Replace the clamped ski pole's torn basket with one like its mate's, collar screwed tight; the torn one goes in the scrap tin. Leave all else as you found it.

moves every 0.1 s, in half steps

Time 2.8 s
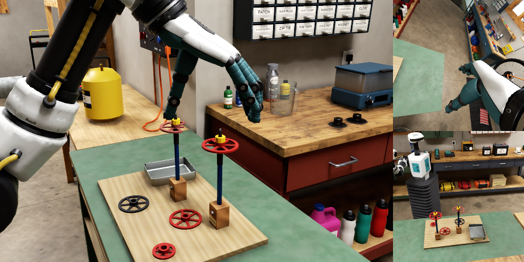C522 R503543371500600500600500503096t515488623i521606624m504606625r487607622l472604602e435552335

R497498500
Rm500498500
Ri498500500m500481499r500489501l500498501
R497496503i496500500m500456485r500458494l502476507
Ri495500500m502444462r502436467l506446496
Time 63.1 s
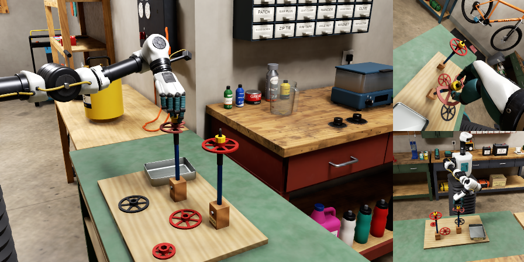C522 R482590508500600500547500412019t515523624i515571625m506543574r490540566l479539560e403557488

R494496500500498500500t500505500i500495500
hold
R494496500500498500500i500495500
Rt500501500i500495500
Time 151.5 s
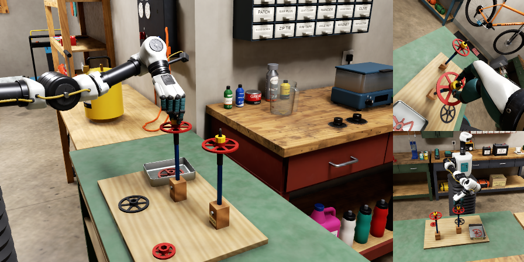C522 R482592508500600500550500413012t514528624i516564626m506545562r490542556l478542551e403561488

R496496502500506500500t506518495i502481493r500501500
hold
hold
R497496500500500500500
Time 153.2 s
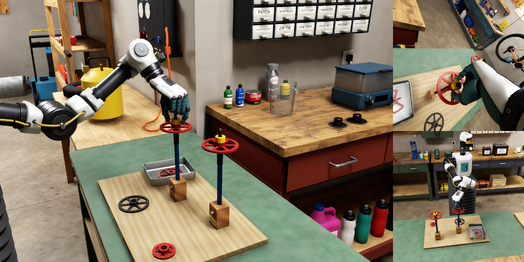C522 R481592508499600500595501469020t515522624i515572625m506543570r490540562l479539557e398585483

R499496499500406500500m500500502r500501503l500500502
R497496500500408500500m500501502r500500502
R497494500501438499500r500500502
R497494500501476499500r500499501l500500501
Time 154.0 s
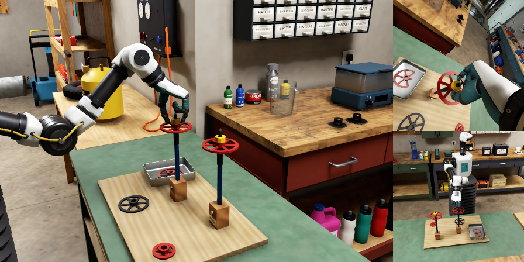C522 R481592508500600500596500529020t515522624i515571626m506544574r490540566l478540559e400591476

Rt500504500i500494500
Rt500504500i500498499
hold
R497496500500502500500t500502500i501494499
R497496500500506500500t501508498i502487497m500500498r500500498l501500499
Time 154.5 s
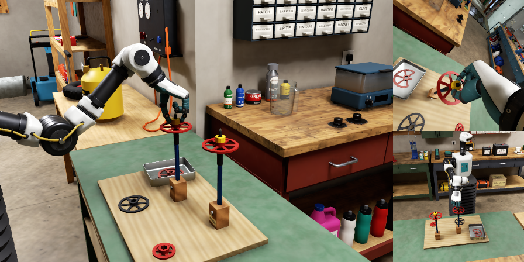C522 R482592508500600500596500529014t515527624i515567625m506544574r490541566l478540559e400591476

R497496500500536500500t501515496i503481495m500500497r500500497l501500497
R496496502497570500500t502518495i503480494m500500497
R494496503497590500500m500500497r500500497
R494496500499596499500t503518495m500500497r500500497l500500498
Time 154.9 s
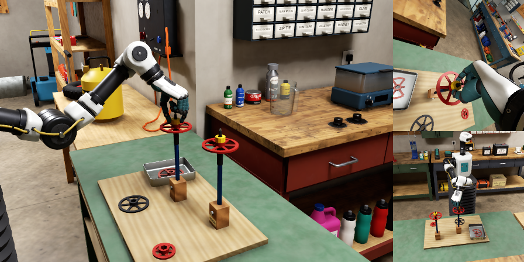C522 R482592508499600500600501496012t514528624i516564625m507544571r490540563l479540557e398587482

R494496500499594499500m500500497l500500498
R496496502499592499500m500500497r500500497l500501498
R496496502500578500500
R496496502500560500500t504518495m500500497r499500497l500501498
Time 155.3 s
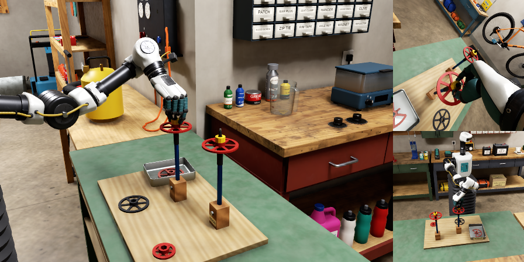C522 R482592508500600500572500431011t514528624i516565626m507544567r491540560l479540554e400574487

R496496502500548500500
R496496502500544500500t505518495m500500497r500501498l500501498
R494496500500530500500
R494496500500514500500
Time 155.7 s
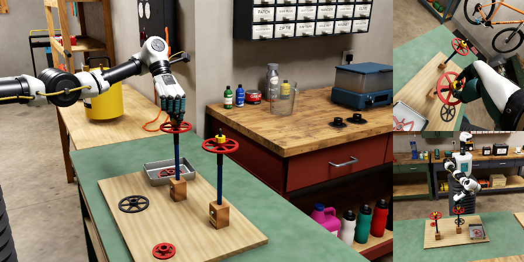C522 R482592508499600499549500413011t514528624i516565626m507544564r490541557l478541552e403560488

Rm500501498r499501499l500500499
hold
Rt505517495i502482495m500501499
Rt504514496i501489497m500500502r500501499
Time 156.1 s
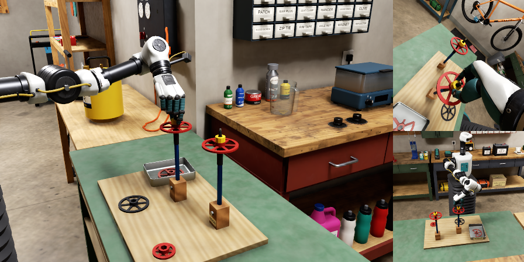C522 R482592508499600499547500412012t515528624i516565626m507545562r490542556l478541551e403558488

Rt503501501i501502501m499496514r500500501
Rt502484502i502521502m498510544r500500503l500500501
Rt499469501i505534500m497546559r500499504l501498503
Rt499463498i505529499m499563547r500499507l501497505
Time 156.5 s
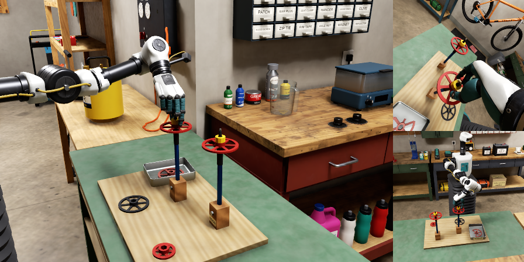C522 R482592508499600500547500412023t517522626i517576628m505543591r490542558l478541552e403558488

Rt499473497i506521496r500499504l500499505
Rt500486497i504510497m502533504l500500503
Ri502507498r500500502l501499502
Rl501500502
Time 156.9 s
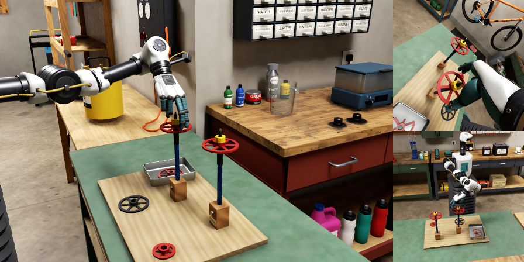C522 R482592508499600500547500412096t515489623i523604625m505604625r490541563l478540557e403558488

Rt500499500r500500502
R494496500500494500500t500514501i500486501m500490500r500500502l500500502
R497496500500476500500t500516501i500485501m500488500l500500501
R497498500500462500500t500513501i500487500m500488500
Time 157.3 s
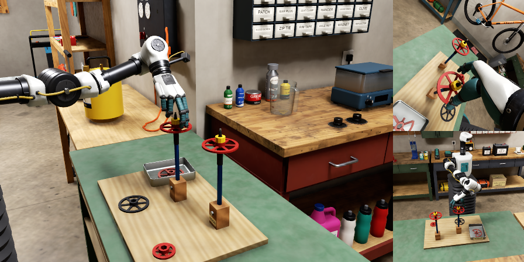C522 R482592508499600500553500415085t515496624i524594626m506599625r490541566l479539559e402563488

R496498499500458500500t500507500i500489500m500488500
R496496499501456499500t500511500i500488500m500488500
R496496499501440499500t500514499i500487500m500488500
R497496500500420500500t500500498i500488500m500488500
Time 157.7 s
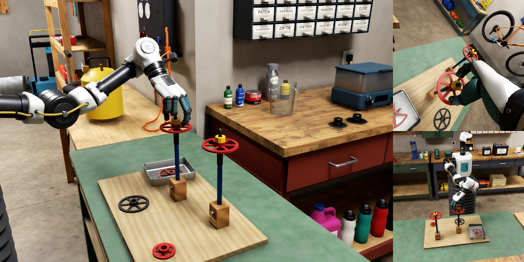C522 R482592508499600500580501439056t515511625i524580625m506584625r490541566l479539559e399578486

R497496500500408500500t500507499i500495500m500488500
R497496500500402500500t500509500i500495500m500490500
R496496499500398500500t500510500i500496500m500495500
R497496500500398500500t500500499i500497500m500499500
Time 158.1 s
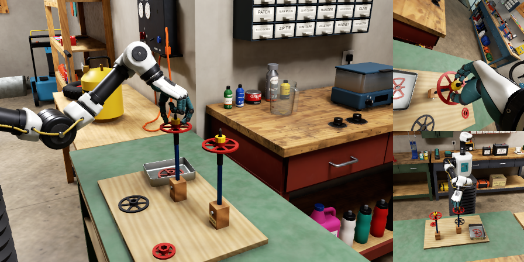C522 R481592508499600500600501504038t515520625i524573625m506572625r490541566l479539559e399589479

R497496500501398499500t500505499i500494499m500495499r500500499l500500499
R497496500500398500500t500503500i500499500m500498500r500499500l501500500
R497496500500398500500t501512499i500496499m500496499r500500498l501500499
R497494500501398501500t500499500i500502500m500501500r500500501l500500501
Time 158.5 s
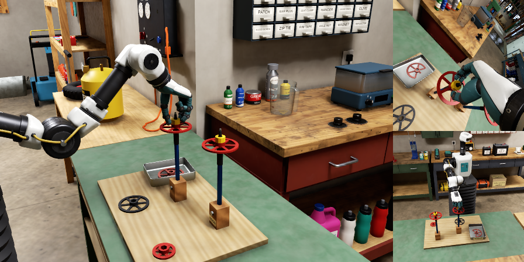C522 R482592508500600499571501570030t515524624i524569625m506569625r490540565l479539559e406590468

R497496500501398501500t500499500m500502500
R497494500501398501500i500503501l500500501
R497496500501414501500
R496494499501434501500
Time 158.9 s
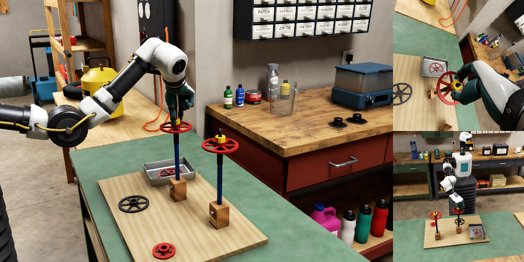C522 R482592508500600499510501600033t515523624i524571625m506571625r490540566l479539560e415578463

R496496499501448501500
R497496500500452500500
R497496500500460500500
R494496500500478500500
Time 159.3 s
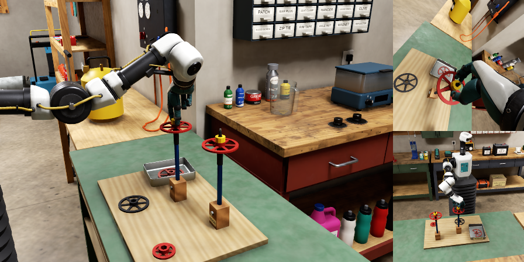C522 R482592508499600500475500597033t515523624i524571626m506571625r490540566l479539560e418562464

hold
hold
hold
Rt500505501i500494500m500496501
Rt500505501
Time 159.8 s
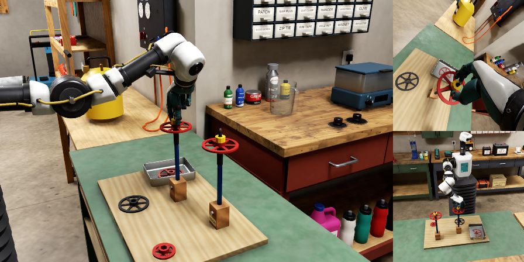C522 R482592508499600500472500596033t515523624i524571626m506571625r490540566l479539560e418561464

Rt500505500i500494500m500496500
R494496500501502499500t500506500i500494500m500494500
Rt500502500i500499500m500494500
R494496500500502500500t500501499
